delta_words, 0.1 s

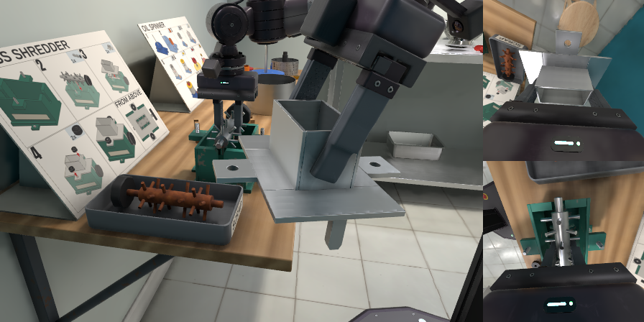R -24 257 674, 1 100 0, -98 1 19, 25. L 59 117 286, -39 92 -6, 17 0 -99, 86. Base. Camera 351, 0 43 90, 100 -1 0

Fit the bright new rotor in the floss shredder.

R down 13 tipaway 0 close 11 L up 1 close 12 B500500500
